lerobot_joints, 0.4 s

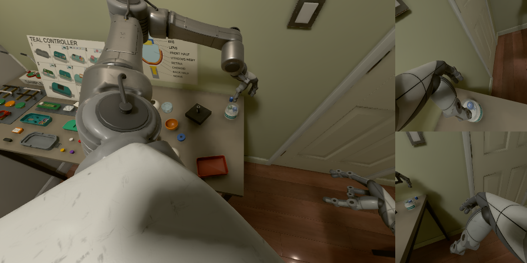R joints 41 72 -73 129 20 -24 108, 525 -128 133, -10 69 -71, 99 14 -1, 89, tips 10 -1 134, 26 104 136, 7 104 135, -10 44 72. L joints 69 82 -77 105 -111 46 -137, 612 324 167, 0 0 -100, -99 14 0, 79, tips 11 -3 134, 26 -98 136, 7 -99 135, -11 -44 72. Torso joints 832. Base. Head 50 54. Camera 102 56 625, 37 45 -81, 77 -64 0
{"right_j1.pos": 41.2, "right_j2.pos": 71.8, "right_j3.pos": -72.8, "right_j4.pos": 129.1, "right_j5.pos": 19.5, "right_j6.pos": -23.7, "right_j7.pos": 107.6, "right_grip.pos": 86, "right_thumb_x.pos": 10.1, "right_thumb_y.pos": -1.4, "right_thumb_z.pos": 133.5, "right_index_x.pos": 25.7, "right_index_y.pos": 103.7, "right_index_z.pos": 135.7, "right_middle_x.pos": 6.7, "right_middle_y.pos": 104.0, "right_middle_z.pos": 135.4, "right_ring_x.pos": -10.4, "right_ring_y.pos": 43.8, "right_ring_z.pos": 71.5, "left_j1.pos": 69.4, "left_j2.pos": 81.7, "left_j3.pos": -76.9, "left_j4.pos": 105.3, "left_j5.pos": -111.2, "left_j6.pos": 45.8, "left_j7.pos": -137.3, "left_grip.pos": 76, "left_thumb_x.pos": 10.8, "left_thumb_y.pos": -3.1, "left_thumb_z.pos": 134.0, "left_index_x.pos": 25.7, "left_index_y.pos": -98.3, "left_index_z.pos": 135.8, "left_middle_x.pos": 6.7, "left_middle_y.pos": -98.7, "left_middle_z.pos": 135.3, "left_ring_x.pos": -11.1, "left_ring_y.pos": -43.8, "left_ring_z.pos": 71.6, "t1.pos": 831.9, "forward.pos": 0.0, "left.pos": 0.0, "turn_left.pos": 0.0, "pan.pos": 50.0, "tilt.pos": 54.1}

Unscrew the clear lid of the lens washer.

{"right_j1.pos": 45.3, "right_j2.pos": 56.8, "right_j3.pos": -73.1, "right_j4.pos": 122.4, "right_j5.pos": 21.0, "right_j6.pos": -28.1, "right_j7.pos": 107.4, "right_grip.pos": 86, "right_thumb_x.pos": 10.3, "right_thumb_y.pos": -1.7, "right_thumb_z.pos": 133.5, "right_index_x.pos": 25.8, "right_index_y.pos": 103.8, "right_index_z.pos": 135.7, "right_middle_x.pos": 6.4, "right_middle_y.pos": 104.1, "right_middle_z.pos": 135.3, "right_ring_x.pos": -10.4, "right_ring_y.pos": 43.8, "right_ring_z.pos": 71.6, "left_j1.pos": 63.7, "left_j2.pos": 82.3, "left_j3.pos": -79.3, "left_j4.pos": 99.3, "left_j5.pos": -109.2, "left_j6.pos": 35.9, "left_j7.pos": -146.3, "left_grip.pos": 76, "left_thumb_x.pos": 11.0, "left_thumb_y.pos": -3.1, "left_thumb_z.pos": 134.1, "left_index_x.pos": 25.7, "left_index_y.pos": -98.1, "left_index_z.pos": 135.8, "left_middle_x.pos": 6.7, "left_middle_y.pos": -98.7, "left_middle_z.pos": 135.3, "left_ring_x.pos": -11.1, "left_ring_y.pos": -44.0, "left_ring_z.pos": 71.3, "t1.pos": 831.9, "forward.pos": 0.0, "left.pos": -0.1, "turn_left.pos": 0.0, "pan.pos": 49.9, "tilt.pos": 54.1}
